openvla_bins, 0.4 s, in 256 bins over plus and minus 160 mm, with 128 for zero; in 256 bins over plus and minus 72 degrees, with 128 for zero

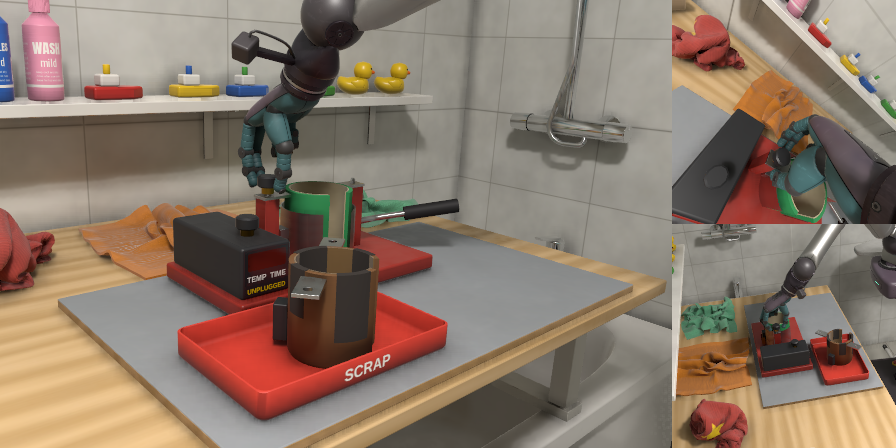R -91 -59 843, -3 97 26, -63 -22 75, 36, tips 15 21 124, 23 72 125, 7 73 125, -10 40 63, -22 40 57. Camera 324, 4 -96 -26

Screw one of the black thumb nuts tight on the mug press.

128 129 128 131 62 109 96 128 128 128 128 128 128 128 128 128 128 128 130 129 127 129
